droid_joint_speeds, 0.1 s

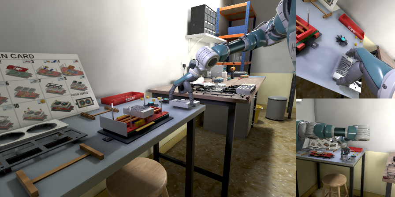R joints 63 91 -86 132 38 -55 71, 417 -315 35, 0 1 -100, 98 -18 0, 89, tips 15 -4 124, 24 100 125, 6 100 126, -10 40 60, -21 40 55. Torso joints 593. Base. Camera 202 399 213, 47 -86 -22, -88 -47 -3

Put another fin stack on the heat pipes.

[0.21, -0.43, 0.28, 0.17, 0.25, -0.70, 0.12, 0.23, 0.000, 0.000, 0.000, 0.000, 0.000, 0.000, 0.000, 0.000, 0.000, 0.000, 0.000, 0.000, 0.000, 0.000, 0.000, 0.000, 0.000, 0.000, 0.00]
